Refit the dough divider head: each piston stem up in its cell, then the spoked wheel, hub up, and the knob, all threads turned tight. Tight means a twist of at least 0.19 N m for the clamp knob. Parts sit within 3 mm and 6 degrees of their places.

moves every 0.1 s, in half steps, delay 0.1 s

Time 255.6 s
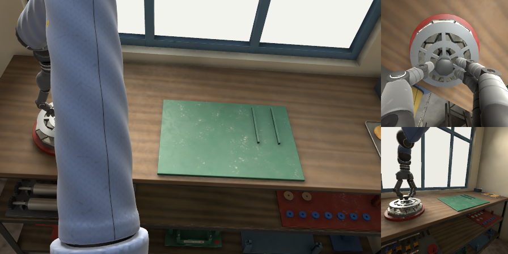C548 R407712462501600500585499553045t500466677i515533678m485533678e462558385

R499498497500508500500t500505500i500495500m500494500e519518514
R498496499500506500500t500501500i500495500m500494500
R498498499500506500500i500495500m500494500e495506503
Rt500502500i500499500m500499500
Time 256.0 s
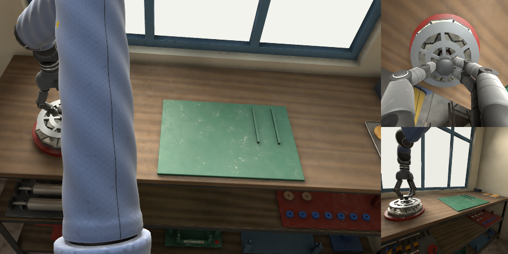C548 R407712462501600500587499549037t500468677i515528678m485527679e464560386

R499498497500504500500t500507498i500497499m500497499
R499498497500504500500t500512497i500494498m500494498
R499498497500506500500t500514496i500491497m500490497
R499496497501514498500m500491497
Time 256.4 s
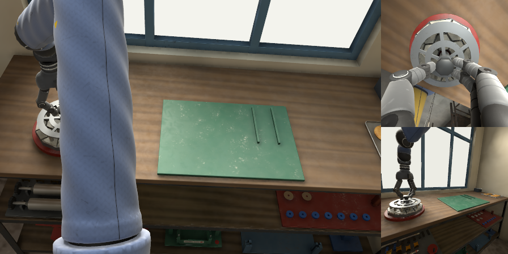C548 R407712462501600499589499546035t500469677i515528678m485527678e465560386

R499496497501526498500t500513496i500491497m500490497
R498496499500552500500m500491497
R498496499502582501500
R500496500503602499500
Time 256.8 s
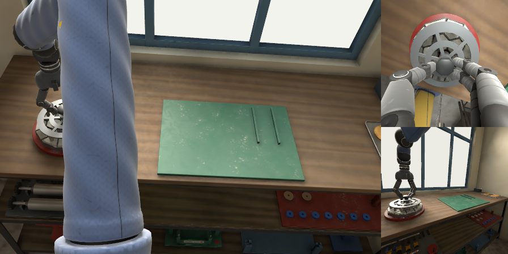C548 R406712462501600499598499520035t500470677i515528678m485526678e470563389

R501496498501606498500e535536528
R501496498501606498500
R501496498501606498500
R501496498501606498500
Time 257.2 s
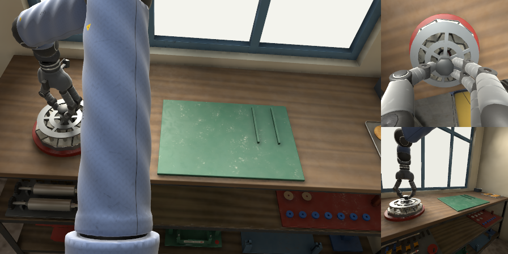C548 R406712462501600500584499446035t500469677i515527678m485526678e479570394

R501496498501606498500
R501496498501606498500e522544522
R501496498501606498500
R499496497501606498500
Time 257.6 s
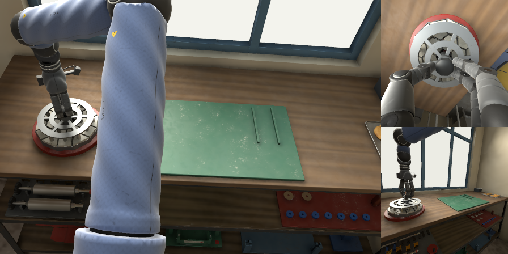C548 R406712462500600500523500403035t500469677i515527678m485526678e486578399

R499496496501606498500e519546521
R501496496499608497500
R499496496499606497500
R499496496501606498500e513544517
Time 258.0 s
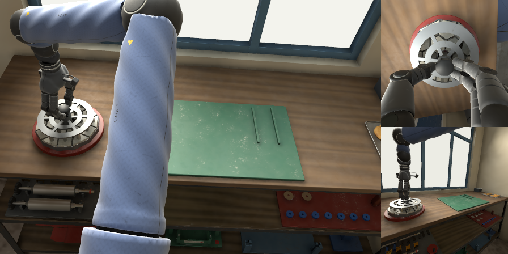C548 R407712462501600500448500414035t500470677i515527678m485526678e491587402

R499496496501606498500
R499496496501606498500e510540514
R499496496501606498500
R497496495501604498500
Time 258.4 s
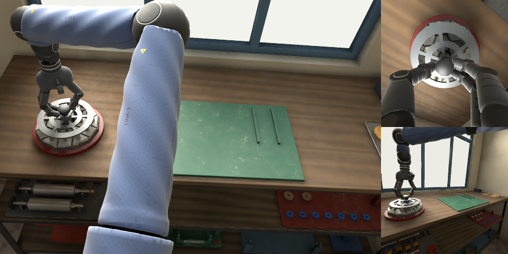C548 R407712462501600500403501474035t500470677i515528678m485526678e495595405

R497496495500602500500e506538513
R497496497500602500500
R497496497501602498500
R497496497501600498500e499534510
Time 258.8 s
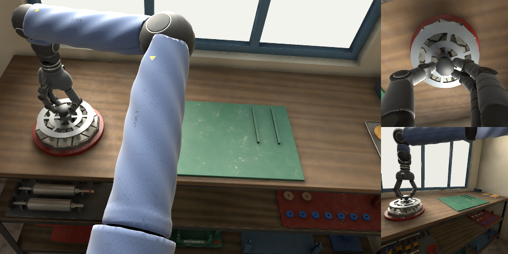C548 R407712462501600500412501547034t500470677i515528678m485526678e498603407

R495498496501600498500
R497496497501586498500
R496496499500548500500
R496496499500516500500
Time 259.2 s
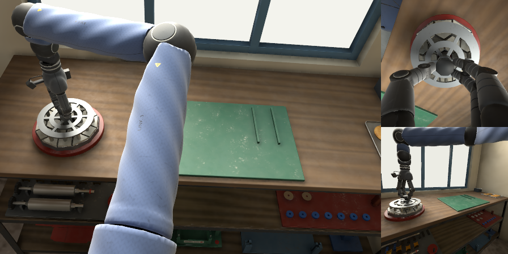C548 R407712462501600500458501591034t500470677i515528678m485526678e499608408

hold
hold
R496496499500494500500t500508498i500495499m500494499e492488498
R496496499500492500500t500501500i500499500m500499500e489480496
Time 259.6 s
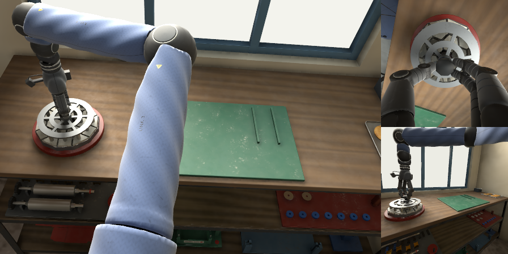C548 R407712462501600500460501592034t500470677i515527678m485526678e498607408

R497496497500492500500t500499500i500501500m500501500e489480496
R497498497500494500500t500498500i500503500m500503500e490484497
R497498497500492500500t500497500i500504500m500504500e494496500
R499498497500484500500t500495500i500506500m500508500e497508503
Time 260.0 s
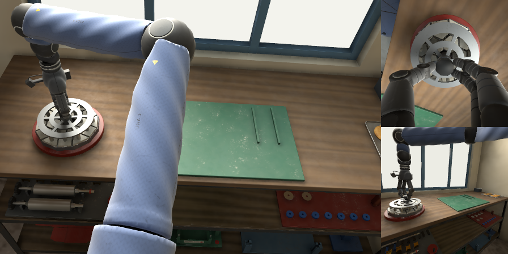C548 R407712462501600500455501590039t500467677i515529678m485528678e497603407

R499498497500452500500
R499498497500418500500
R499496497500400500500i500502500
R498498499497398501500e483470493
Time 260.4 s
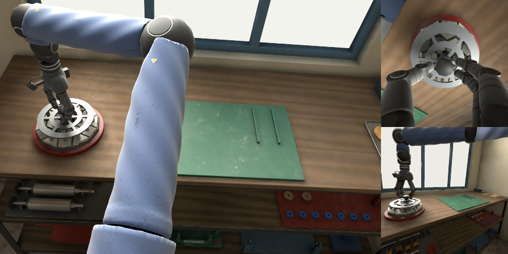C548 R407712462501600500423501564050t500463677i515535678m485535678e496600407

R498496499497396501500
R498496499500396500500
R499496497500396500500e482468490
R499498497499398502500
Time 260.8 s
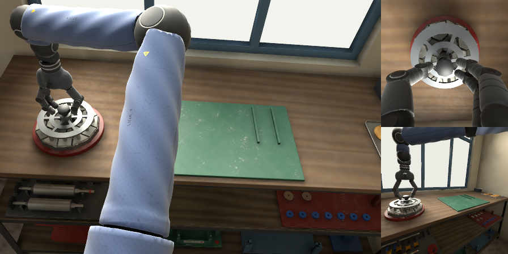C548 R407712462501600500400501494050t500463677i515535678m485536678e493592404

R497496497499396502500e481464488
R499498497499394502500
R496496499500392500500
R496498499500392500500e471464486
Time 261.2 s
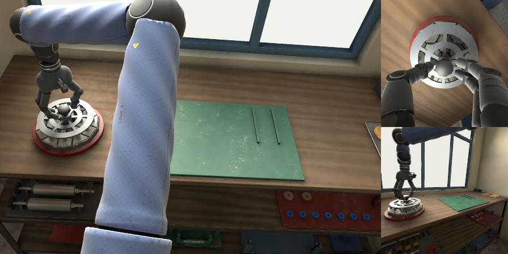C548 R407712462501600499432500426050t500463677i515535678m485536678e489584401

R498498499499390502500
R501496498499390502500e470462482
R499498497499392502500
R497496497499392502500
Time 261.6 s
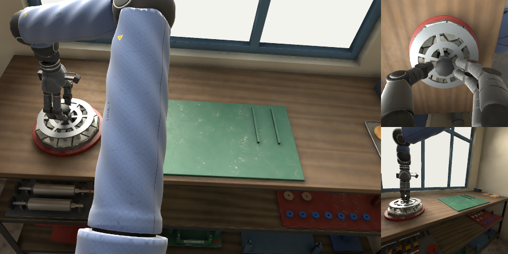C548 R407712462501600500505499400050t500463677i515535678m485536678e483575397

R499496497500420500500
R499496497500462500500
hold
hold
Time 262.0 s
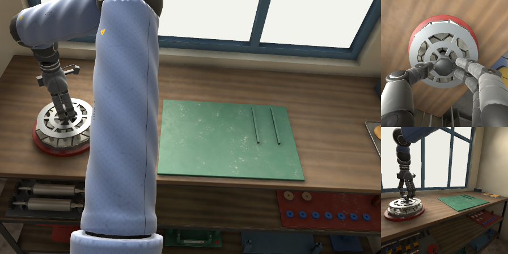C548 R407712462501600499549499413050t500463677i515535678m485536678e480572395

Rt500502500i500499500m500499500
R496498499500504500500t500506500i500495500m500495500
R496498499500508500500e507518511
R499498497502508501500t500506500i500495500m500495500e513522512
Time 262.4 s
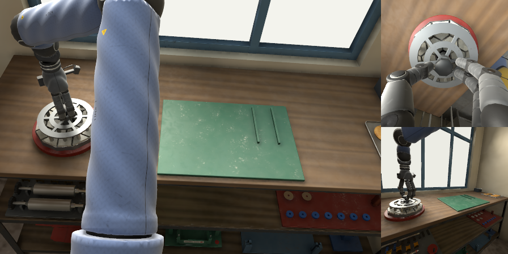C548 R407712462501600499548499412045t500466677i515533678m485534678e481573396

R501498498502506501500t500501499i500495500m500495500e513522512
R499498497500504500500i500495500m500495500e505518510
R497498497500504500500t500500499i500495500m500495500
R499498497501506498500i500495500m500495500
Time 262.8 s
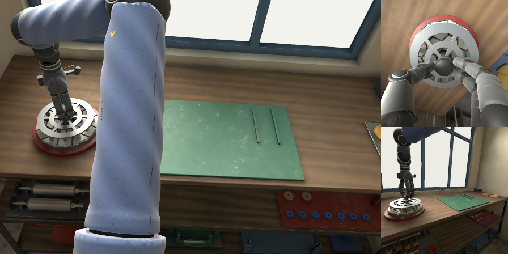C548 R407712462501600500544499410039t500467677i515527678m485528678e483575397

Ri500501500m500494500
R498498499500504500500t500504499i500498499m500497499
R498498499500508500500t500512497i500493498m500492497
R498498499500520500500t500515496i500489497m500490496
